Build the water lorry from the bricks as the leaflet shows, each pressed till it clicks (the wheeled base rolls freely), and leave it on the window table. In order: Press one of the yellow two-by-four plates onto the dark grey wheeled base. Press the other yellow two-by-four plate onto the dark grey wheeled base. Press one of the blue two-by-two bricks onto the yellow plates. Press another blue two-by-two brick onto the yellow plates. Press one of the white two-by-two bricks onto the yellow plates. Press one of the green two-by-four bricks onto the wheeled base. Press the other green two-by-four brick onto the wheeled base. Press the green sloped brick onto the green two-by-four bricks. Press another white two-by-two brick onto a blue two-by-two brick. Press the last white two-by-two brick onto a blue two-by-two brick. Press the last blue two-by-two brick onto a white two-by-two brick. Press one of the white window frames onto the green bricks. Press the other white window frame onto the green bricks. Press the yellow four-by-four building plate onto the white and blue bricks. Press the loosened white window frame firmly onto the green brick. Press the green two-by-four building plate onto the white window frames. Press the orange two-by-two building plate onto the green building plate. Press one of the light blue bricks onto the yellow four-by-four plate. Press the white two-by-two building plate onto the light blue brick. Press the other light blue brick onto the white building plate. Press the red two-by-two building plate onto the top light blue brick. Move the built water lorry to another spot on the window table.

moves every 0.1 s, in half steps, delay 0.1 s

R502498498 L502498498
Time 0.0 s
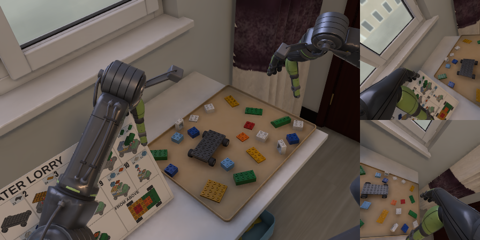C543 R562638431500600500464500593096t515488623i521606624m504606625r487607622l472604602e635628394 L462630389501600500537500407096t515512623i521394624m504394625r487393622l472396602e442621308

R502492498 L502492498
R502478498e498482500 L502478498e500482502
R500462498e498464500 L502460498e500462502
R502452498e500454500 L502452498e500454500
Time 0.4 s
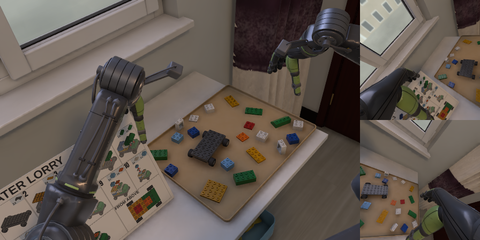C543 R562635431500600500464500593096t515488623i521606624m504606625r487607622l472604602e635627394 L462627389501600500537499407096t515512623i521394624m504394625r487393622l472396602e442620308

R502458498e500458500 L502458498e500458500
R502468498e500468500 L502468498e500468500
R502484498e500484500 L502482498e500482500
Le500500502
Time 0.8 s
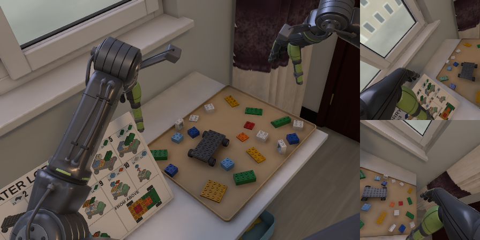C543 R562627431500600500464500593096t515488623i521606624m504606625r487607622l472604602e635617394 L462619389501600500537500407096t515512623i521394624m504394625r487393622l472396602e442610308

L502498500
hold
hold
hold
B501498506
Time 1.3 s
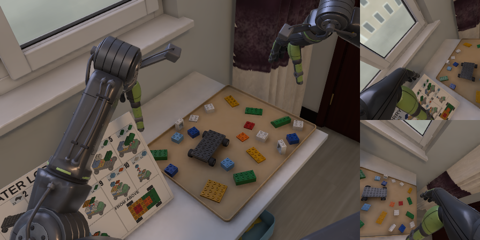C543 R562627431500600500464500593096t515488623i521606624m504606625r487607622l472604602e636617394 L462619389501600500537499407096t515512623i521394624m504394625r487393622l472396602e442610308

B503495517
B506492531
L502498500 B509489543
B511487553
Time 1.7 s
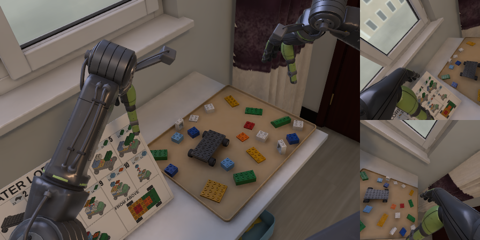C543 R556627432500600500459500591096t515488623i521606624m504606625r487607622l472604602e631617399 L459619385501600500542500409096t515512623i521394624m504394625r487393622l472396602e443610304

B513484561
B514482568
B515482572
B515482574
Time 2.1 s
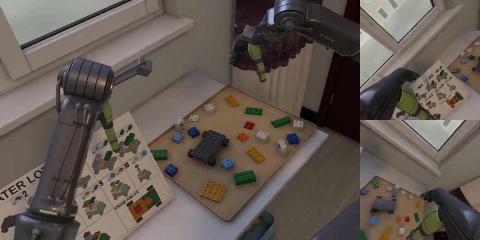C543 R533627435500600500443500582096t515488623i521606624m504606625r487607622l472604602e614617416 L446619371501600500558499418096t515512623i521394624m504394625r487393622l472396602e446610288

B515482573
B514482570
B513484564
B511486555
